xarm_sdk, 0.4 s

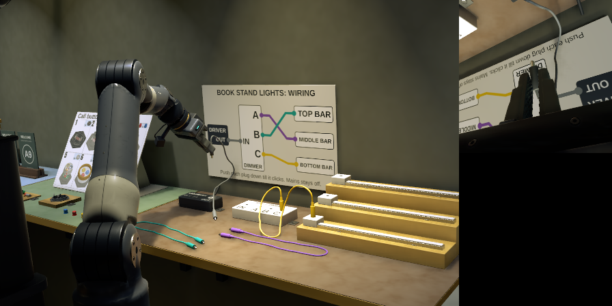R 660 263 186, 67 -15 -72, 21 98 0, 10. Base. Camera -545 -829 497, 75 63 -20, 63 -77 -7
arm.set_servo_cartesian([660.1, 263.3, 186.3, -179.8, 43.7, 167.8])
arm.set_gripper_position(79)
base.move(0.0, 0.0, 0.0)

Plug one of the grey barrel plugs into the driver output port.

arm.set_servo_cartesian([660.8, 265.6, 111.2, -179.4, 44.3, 156.4])
arm.set_gripper_position(1)
base.move(0.0, -0.1, 0.0)
